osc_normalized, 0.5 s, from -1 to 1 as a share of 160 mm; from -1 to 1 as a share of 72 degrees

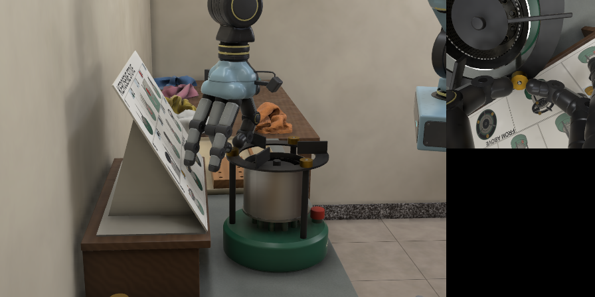R 534 471 1022, 1 2 -100, 35 94 3, 16, tips 0 -22 158, 30 99 175, 0 17 161, -30 95 176. Base. Camera 240 1598 1369, 26 -92 -29, -96 -27 0

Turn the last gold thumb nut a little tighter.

[0.000, 0.000, 0.000, 0.000, 0.000, 0.000, 0.59, 0.000, -0.040, 0.000, 0.000, 0.135, -0.089, 0.000, 0.050, -0.005, 0.000, 0.129, -0.074, 0.000, 0.000, 0.000]
